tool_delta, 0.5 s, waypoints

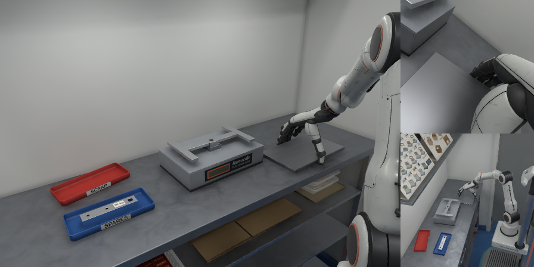R 358 514 983, 0 100 1, -54 -1 84, 136, tips 22 -24 170, 30 159 172, 6 158 174, -17 158 169, -40 148 146. Base. Camera 531, -1 40 92, 100 3 0

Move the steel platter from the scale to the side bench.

R500499497500500500500t497520504i499478507m501489502r500493502l500500500 B500500500
